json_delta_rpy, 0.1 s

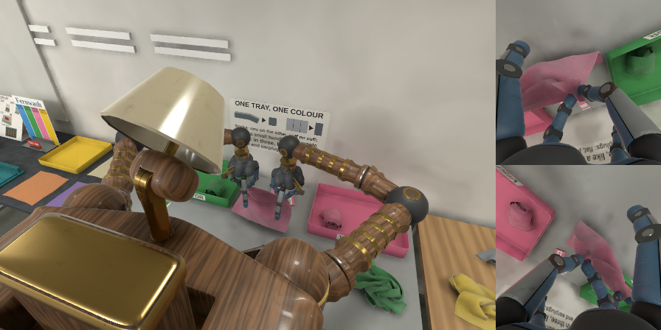R 672 -110 1060, 16 0 -99, 6 100 1, 2, tips 0 0 176, 115 0 177, -1 22 176, -115 0 177. L 707 94 1037, 15 0 -99, -37 93 -6, 6, tips 0 11 178, 115 0 177, 2 -14 179, -128 0 172. Base. Camera -243 -282 1908, 75 29 -60, 35 -94 -1

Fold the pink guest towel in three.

{"right": {"position": {"x": -6.9, "y": 0.0, "z": -7.0}, "rotation": {"roll": 0.0, "pitch": 0.2, "yaw": 0.0}, "grip": 0.00}, "left": {"position": {"x": -5.3, "y": -0.2, "z": -6.6}, "rotation": {"roll": 0.1, "pitch": 0.2, "yaw": -0.3}, "grip": 0.00}}
